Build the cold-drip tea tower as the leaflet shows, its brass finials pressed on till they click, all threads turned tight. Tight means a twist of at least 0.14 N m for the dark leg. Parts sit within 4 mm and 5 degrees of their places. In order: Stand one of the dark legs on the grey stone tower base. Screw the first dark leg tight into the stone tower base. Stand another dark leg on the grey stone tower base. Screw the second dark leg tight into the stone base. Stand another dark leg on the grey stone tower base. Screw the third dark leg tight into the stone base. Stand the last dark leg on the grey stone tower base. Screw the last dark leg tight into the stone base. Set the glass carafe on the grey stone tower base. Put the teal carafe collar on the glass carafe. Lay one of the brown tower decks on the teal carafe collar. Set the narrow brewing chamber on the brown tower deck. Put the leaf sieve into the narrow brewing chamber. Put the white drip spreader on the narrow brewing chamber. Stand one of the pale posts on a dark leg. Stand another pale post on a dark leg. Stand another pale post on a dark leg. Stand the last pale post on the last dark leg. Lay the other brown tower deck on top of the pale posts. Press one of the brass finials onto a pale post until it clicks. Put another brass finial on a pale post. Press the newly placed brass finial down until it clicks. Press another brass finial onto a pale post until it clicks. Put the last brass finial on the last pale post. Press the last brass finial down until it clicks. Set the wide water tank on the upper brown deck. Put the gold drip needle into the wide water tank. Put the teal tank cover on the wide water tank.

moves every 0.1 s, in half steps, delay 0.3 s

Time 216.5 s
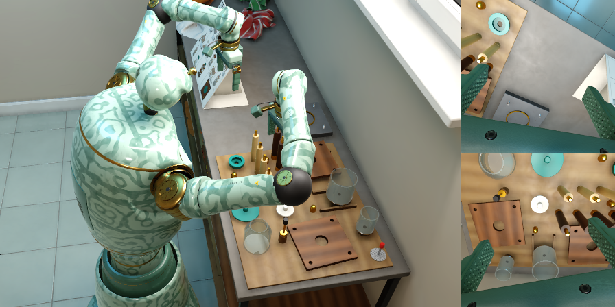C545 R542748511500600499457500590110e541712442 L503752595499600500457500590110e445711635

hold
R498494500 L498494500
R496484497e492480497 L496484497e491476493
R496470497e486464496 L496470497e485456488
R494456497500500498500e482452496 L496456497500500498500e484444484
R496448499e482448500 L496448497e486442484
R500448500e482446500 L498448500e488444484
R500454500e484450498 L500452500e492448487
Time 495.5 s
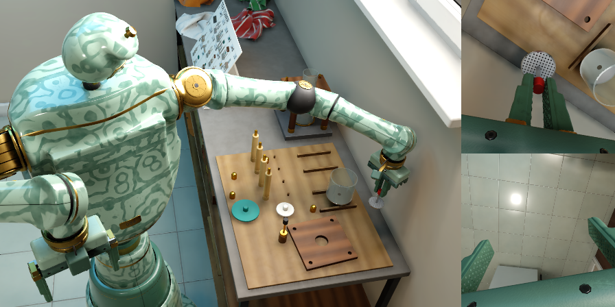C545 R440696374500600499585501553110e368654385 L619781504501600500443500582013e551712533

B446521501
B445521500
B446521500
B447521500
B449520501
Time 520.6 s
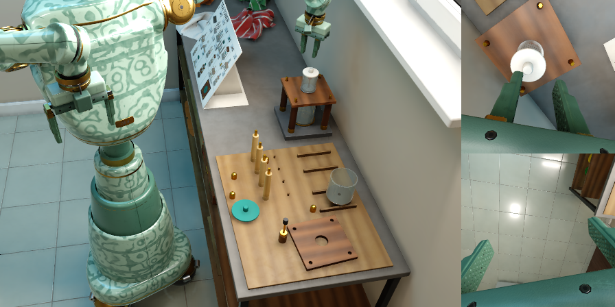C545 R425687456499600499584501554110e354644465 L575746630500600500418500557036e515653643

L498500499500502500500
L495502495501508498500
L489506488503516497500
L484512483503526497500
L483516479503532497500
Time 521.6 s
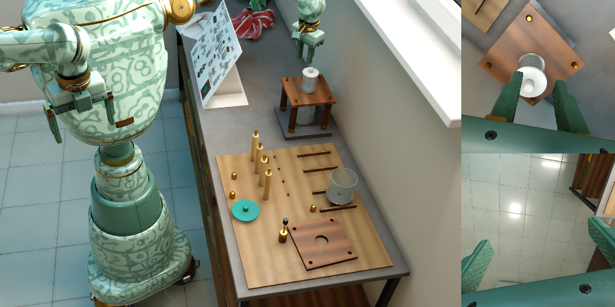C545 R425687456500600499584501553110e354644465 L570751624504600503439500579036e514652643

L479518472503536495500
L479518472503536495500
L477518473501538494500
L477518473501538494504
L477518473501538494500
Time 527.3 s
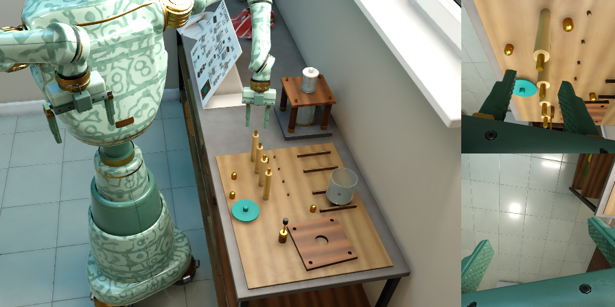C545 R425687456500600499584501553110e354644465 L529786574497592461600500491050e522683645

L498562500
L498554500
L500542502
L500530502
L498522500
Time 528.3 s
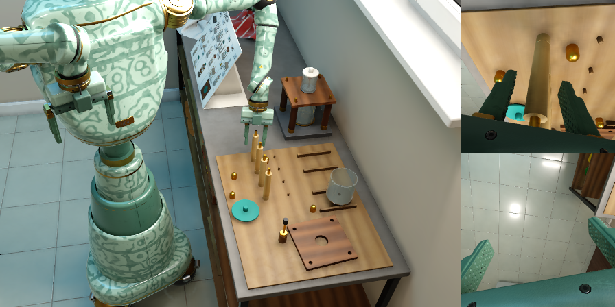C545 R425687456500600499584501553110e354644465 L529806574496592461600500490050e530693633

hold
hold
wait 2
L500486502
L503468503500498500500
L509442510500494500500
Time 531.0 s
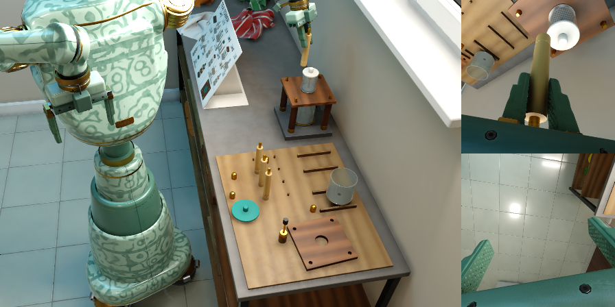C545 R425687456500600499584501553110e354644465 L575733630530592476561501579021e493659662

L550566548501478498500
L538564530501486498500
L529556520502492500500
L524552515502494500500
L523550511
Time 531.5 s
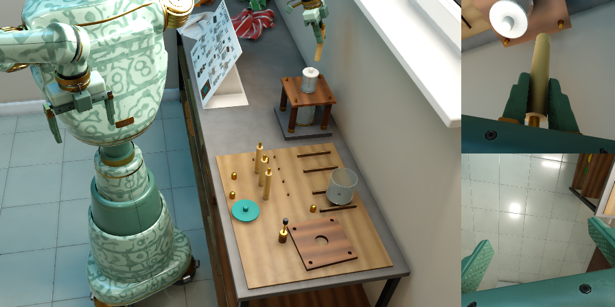C545 R425687456500600499584501554110e354644465 L589744645536592484538501592021e504667659

L518544508502498500500
L512534505502498500500
L505518503
hold
hold
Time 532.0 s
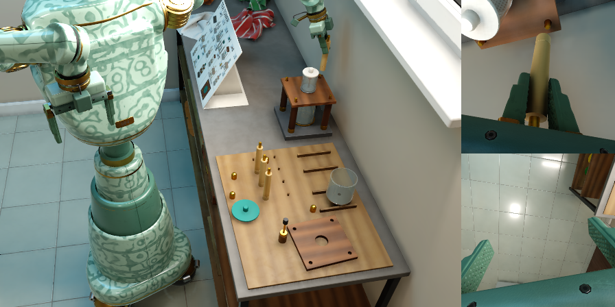C545 R425687456500600499584501553110e354644465 L595756649536592486534500594021e510674656

hold
hold
L498502500
L496504501
L492504500
L490506502
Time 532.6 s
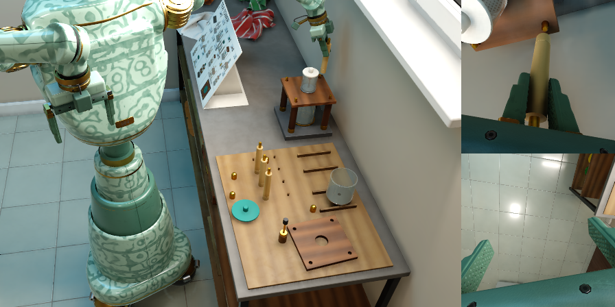C545 R425687456500600499584501553110e354644465 L596758649537592487534500594021e511675655

L490506502498500500500
L490506502
L494508501
L498510500
L500510500
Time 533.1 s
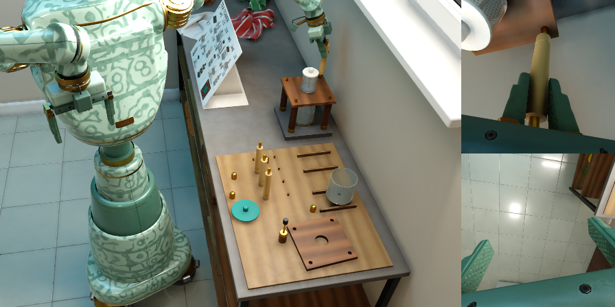C545 R425687456500600499584501553110e354644465 L594759649537592486534501594021e510675656

L498510500
L498510500
L500510500
L500510500
L500508500
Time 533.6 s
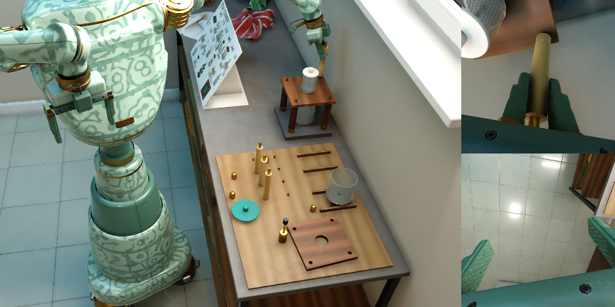C545 R425687456500600499584501553110e354644465 L593762649537592486534501594021e510676656

L500508500
L498508500
L498506500
L500498500
L500498500
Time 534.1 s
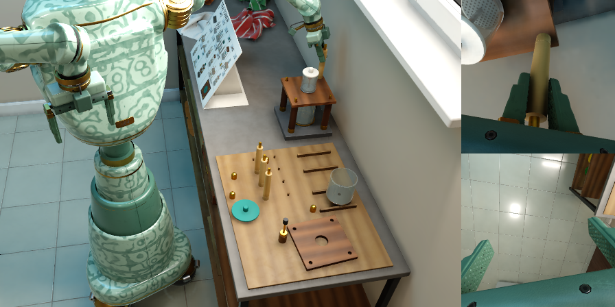C545 R425687456500600499584501553110e354644465 L594765649537592486534501594021e511678656

hold
L498500500
hold
hold
L500500500500500500519
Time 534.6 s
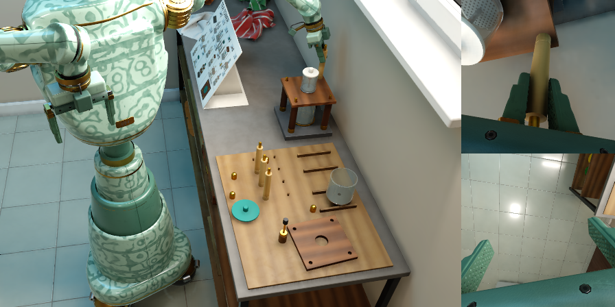C545 R425687456500600499584501553110e354644465 L594765649536592486534501594021e511678656

hold
hold
L498498500
hold
hold
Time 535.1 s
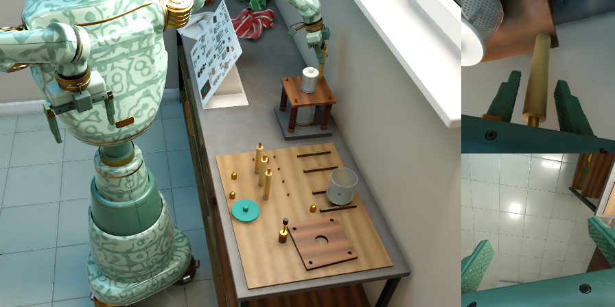C545 R425687456500600499584501553110e354644465 L593765649537592486534501594040e511678656

L500488500
L500474500
L498450500
L496430499
L483414496
L472418494
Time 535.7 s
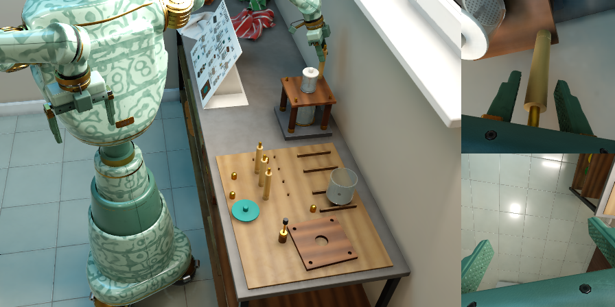C545 R425687456499600499584501553110e354644465 L593760649537592486534501594040e509675657

L470460495
L481510496
L493534497
L504530499
L504516501
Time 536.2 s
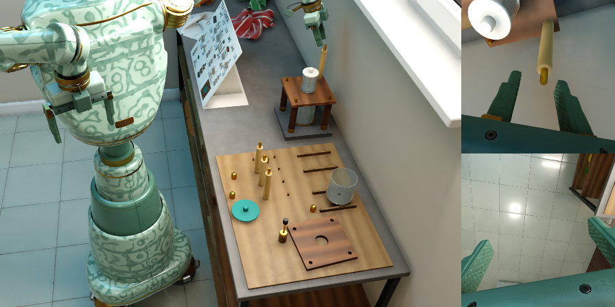C545 R425687456500600499585501553110e354644465 L588747648537592487534500594040e502666660

L500504500
hold
hold
R500498500
R500488500e500488502 L500490500e499490502
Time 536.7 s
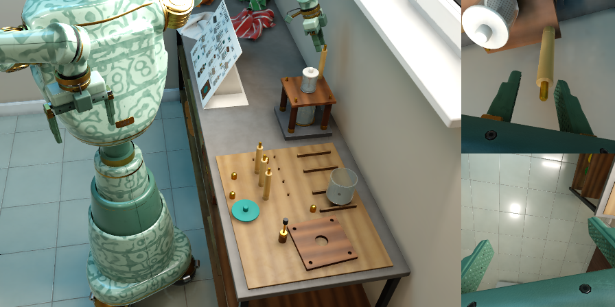C545 R425687456500600499584501553110e354644465 L588751648537592486534501594040e504668659

R498472500e499472504 L500472500e499476504
R499458502e499458504 L499456502e497462505
R498456500e501454504 L499456502e499458504
R500464500e500462502 L500464500e500464502
R500482498e500480500 L500480498
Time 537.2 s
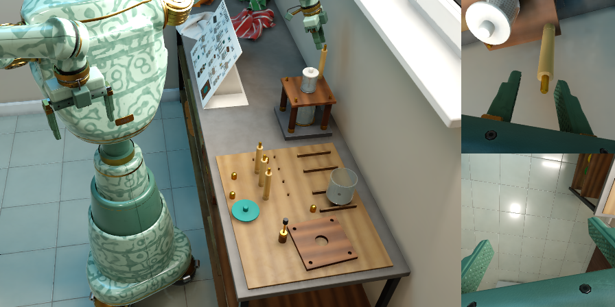C545 R425682456500600499584501554110e354639466 L588746648537592486534501594040e503664660

hold
hold
hold
hold
R500498502 L490504492500502500500
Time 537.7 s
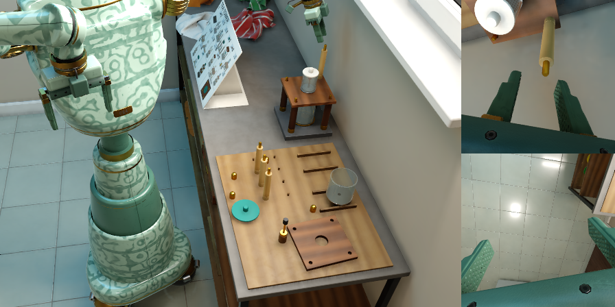C545 R425677456499600499584501554110e354634466 L588741648536592486534501594040e503659660

L477510483500508502500
L461522464503518503500
L448530446503526505500
L445534433504532507500
L450532430504536507503
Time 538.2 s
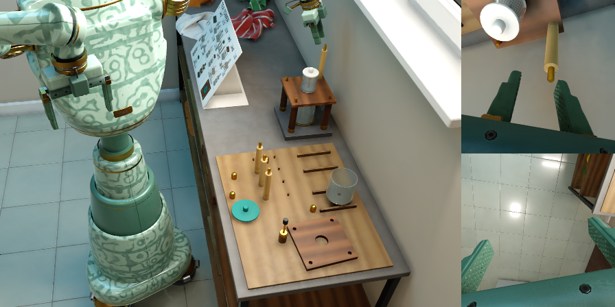C545 R425677456500600499584501553110e354634466 L584743645535593485540500592040e502658661

L456534426504538507500
L458534428506538507500
L458532428506538509500
L458530428506538509500
L458532428508538506500
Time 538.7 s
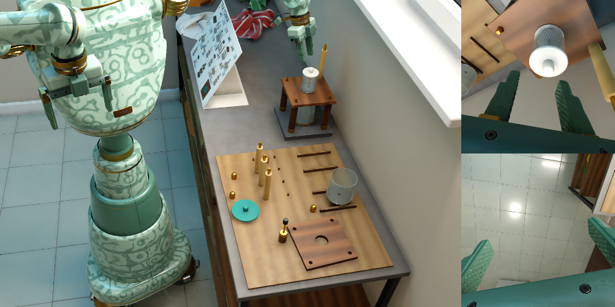C545 R425677456500600499584501553110e354634466 L571752627523595480566500575043e504658660

L457532430507538504504
L459532430507538504500
L459532430507538504500e532524478
L459532430509538504500
L459532430509538504503
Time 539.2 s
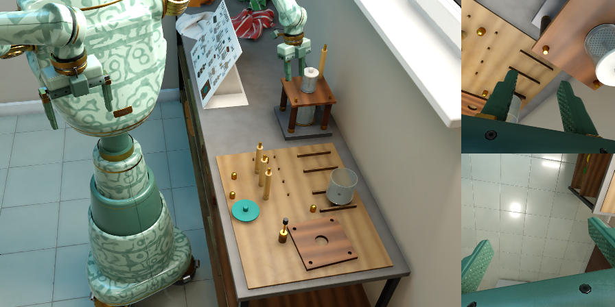C545 R425677456500600499584501553110e354633466 L560761608511597480588500548047e512660654

L459532430509538502500
L459532430509538502500
L459530432509536502500
L459532432509536502500
L461532431508538500500
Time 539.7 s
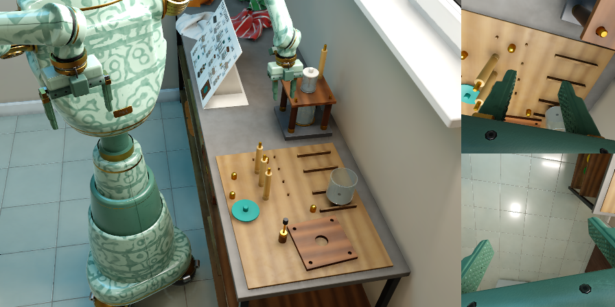C545 R425677456500600499584501553110e354633466 L550770590503599486599500515050e521668646

L461532431510538498500
L461532431510538498500
L461530431508538498500
L464528436508536498500
L468526444507532496500
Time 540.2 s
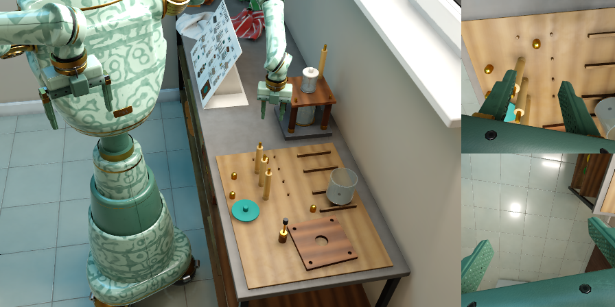C545 R425677456500600499584501553110e354633466 L539778572499600494598500482050e530680633

L476518458505522497500
L484510475504514499500
L493504489
hold
L500500500
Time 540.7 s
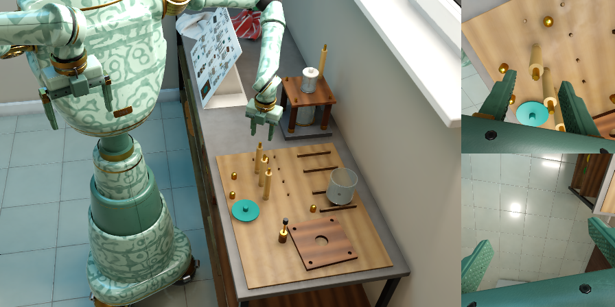C545 R425677456500600499584501554110e354633466 L532784560500600500591500458050e534690621

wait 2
L498508500
L499522502
L499540502
L499554502
L498562500e500526475
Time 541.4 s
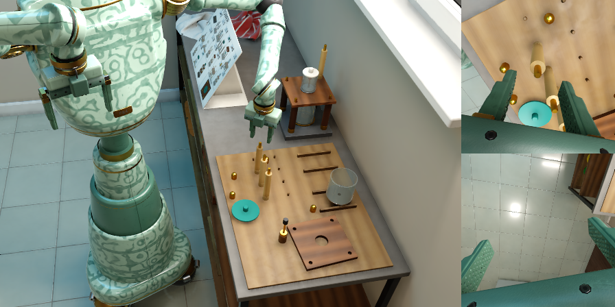C545 R425677456500600499584501553110e354633466 L532786559500600500591500458050e534692620

L500562500e500526473
L500552500
L499542502
L500530500
L500522500
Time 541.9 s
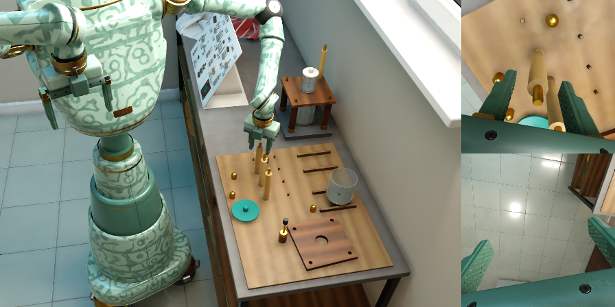C545 R425677456500600499584501553110e354633466 L532802560500600501591501458050e534699614

hold
hold
hold
L500500500500502498460
hold
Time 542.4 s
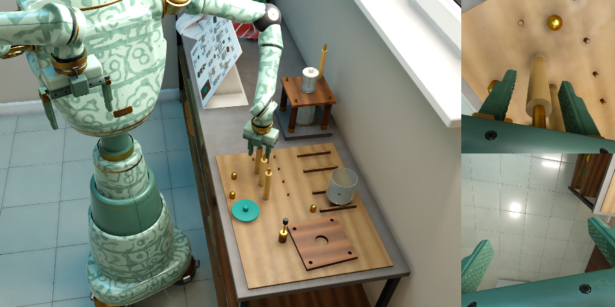C545 R425677456500600499584501553110e354633466 L532806560500600500591500458050e533701612

L498500500500500500500
hold
hold
hold
L500486502
L503468503
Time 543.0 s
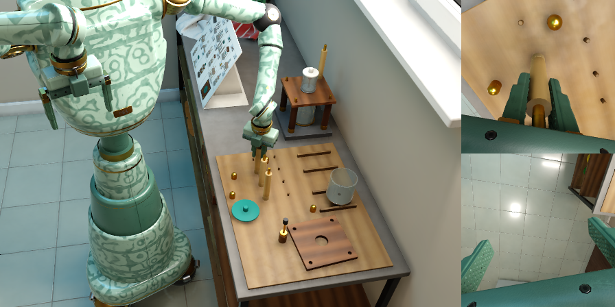C545 R425677456500600499584501553110e354633466 L532807560500600500590500457021e533702612

L508444515500494500500
L513426530500488500500
L524422556500478500500
L533428577500470502500
L537434588500466502500
L538438590500464502500
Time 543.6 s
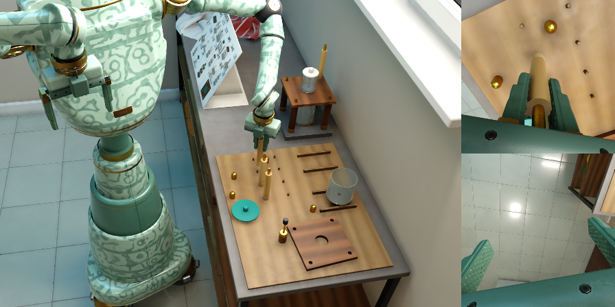C545 R425677456500600499584501553110e354633466 L534794564501600500593499463021e533691622

L536440592500464500500
L537438594500464500500
L534438593500464500500
L535438595500462502500e453446554
L535440595500462500500e452452548
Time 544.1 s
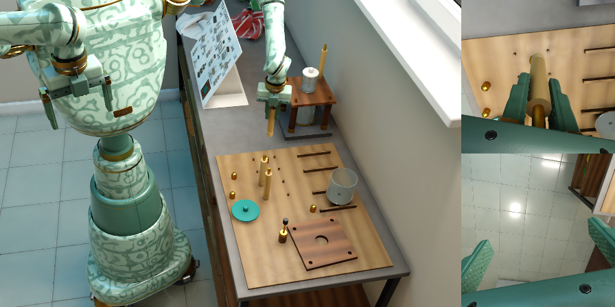C545 R425677456500600499584501553110e354633466 L544777586501600500600499493021e526673640

L532442593500462500500e449454545
L531450595500462500500e455462535
L529460598500462500500
L529472598500462500500
L527484598502462501500
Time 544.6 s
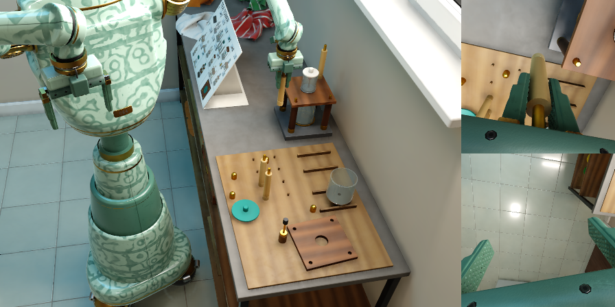C545 R425677456500600499584501553110e354634466 L553762610500600500596500527021e513660653

L526494591502464501500
L521504581500468500500
L516508560500476498500
L509508539501486498500
L504504518502494500500
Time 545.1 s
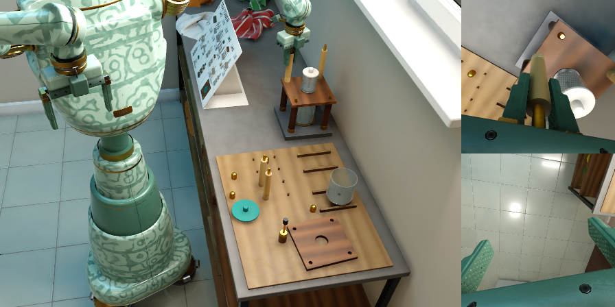C545 R425677456500600499584501553110e354633466 L560757635499600500582500557021e508657656

hold
hold
L498500500500500500500
L498500500
L498500500
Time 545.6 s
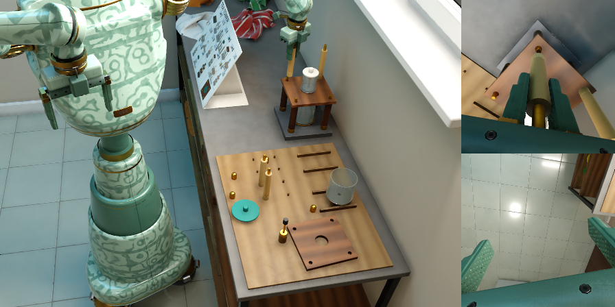C545 R425677456500600499584501553110e354633466 L562758642500600500576500565021e508658657

L498502500
L497504503
L495504503
L493504506
L493504506
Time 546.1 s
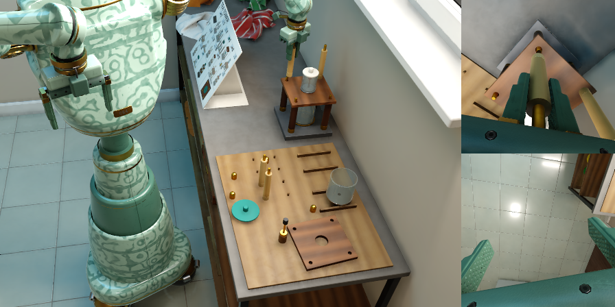C545 R425677456500600499584501553110e354633466 L562759642500600500576500565021e508658657

L493504506
L495504503
L497506503
L498510500
L500510500
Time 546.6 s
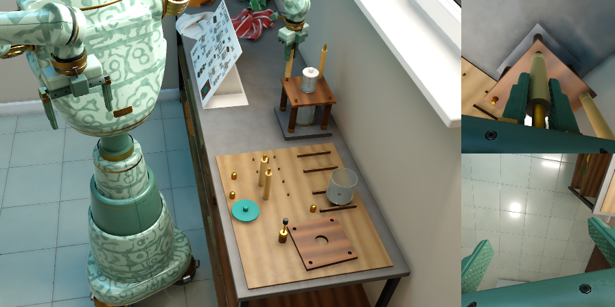C545 R425677456500600499584501553110e354633466 L560760643500600500576500565021e507658657

L500510500
L500510500
L500510500
L500510500
L500510500
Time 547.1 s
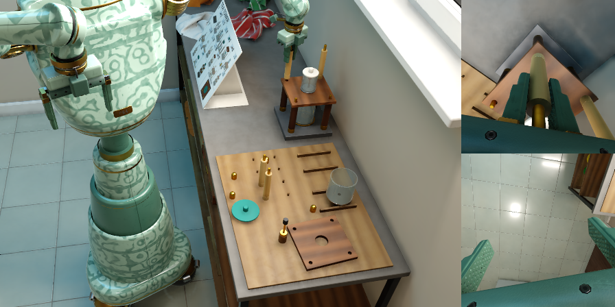C545 R425677456500600499584501553110e354633466 L560763644500600500576500565021e508659657

L498508500
L498506500
L498506500
L500498500
hold
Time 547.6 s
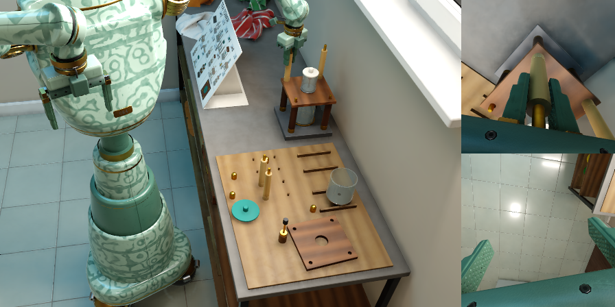C545 R425677456500600499584501553110e354633466 L560765644500600500576500565021e509660656

hold
hold
hold
hold
L498500500500500500519
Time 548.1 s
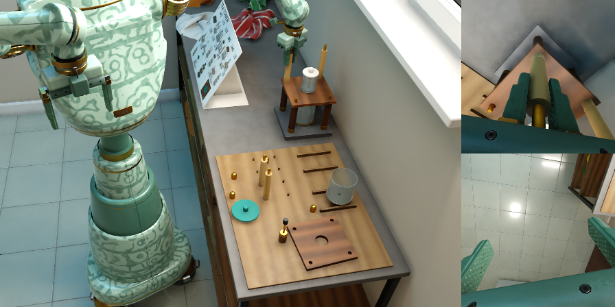C545 R425677456500600499584501553110e354633466 L560765644500600500576500565021e509660656

hold
hold
hold
hold
hold
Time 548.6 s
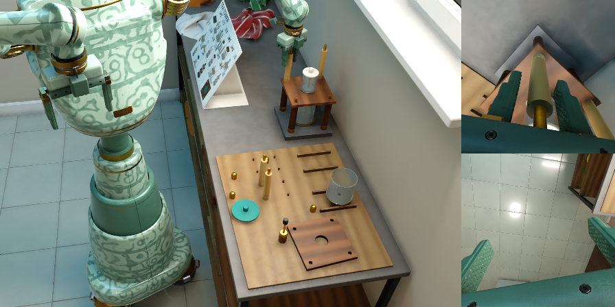C545 R425677456500600499584501553110e354633466 L560765644500600500576500565040e509660656

L500488502
L500470500
L498444500
L500420498
L499404494500504500500
L498402484500512502500
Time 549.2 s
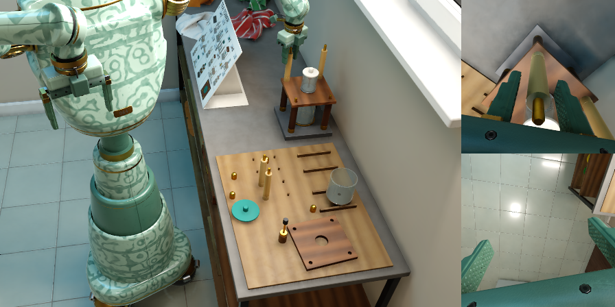C545 R425677456499600499584501553110e354633466 L560759644500600500576500565040e507657657

L500426467503522503500
L501458452505532505500
L502488446505538505500
L501504444505538503500
L500516447505536503500
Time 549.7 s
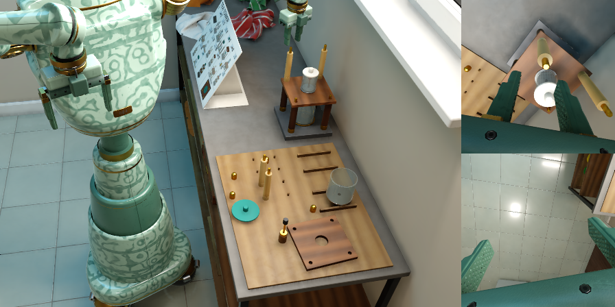C545 R425677456500600499585501553110e354633466 L560739638499600503585499553040e502648657

L498520447505538503503
L498522447506538501500e528524487
L497524445506538501500e528526487
L495524446506536501500
L493524446506536501500
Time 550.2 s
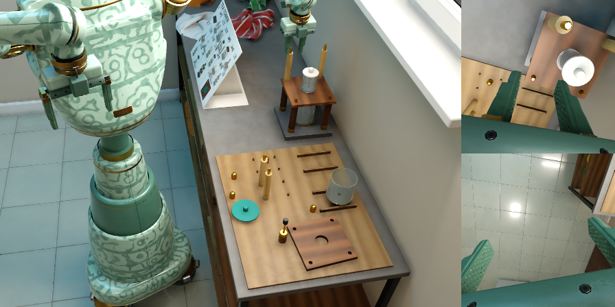C545 R425677456500600499584501554110e354634466 L560743624498600508598500521043e509652654

L493524446506538501500
L493524446506538499500
L493524446506538499503
L491524447506538499500
L490522447506536499500
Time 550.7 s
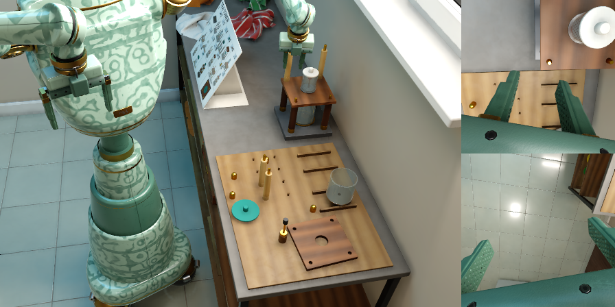C545 R425677456500600499584501553110e354633466 L559750610502599514599500488043e517658649

L487524446505536497500
L487524446505536497500
L487524446505538497503
L488524447505538497500
L485524446505538495500
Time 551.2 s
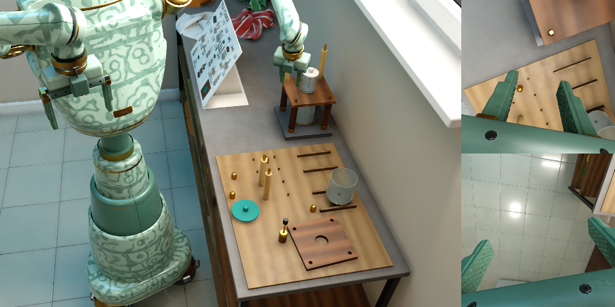C545 R425677456500600499584501553110e354633466 L556756595509598518590500455046e524666642

L485524444505536495500
L483524444505536495500
L481524445505538495500
L481524445503538495500
L479524445503538495500
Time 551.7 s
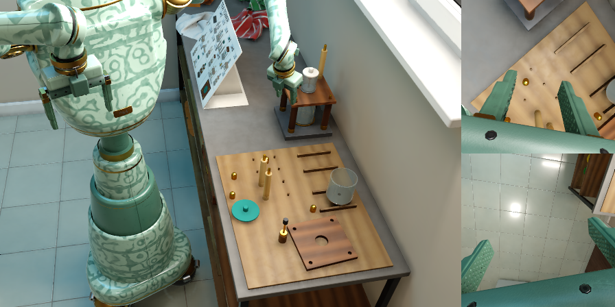C545 R425677456500600499584501553110e354633466 L552763581518597518570500428049e529676635

L479526445503538495500
L476526444503538493500
L476526442503536493500
L474524442503536493500
L474526442501536494500e506534464
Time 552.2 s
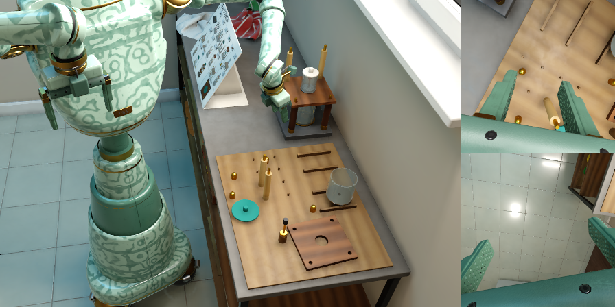C545 R425677456500600499584501553110e354633466 L547769567528595513541500409049e532687626

L472526443501538494500
L473528445501538494500
L472534449501536494500
L474536453499530494500
L479532464499522496500
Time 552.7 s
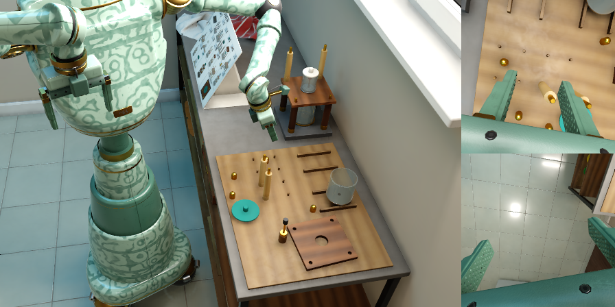C545 R425677456500600499584501553110e354633466 L540776552536593503509500400049e533698616

L487524478500514498500
L494512491
hold
hold
L499508502
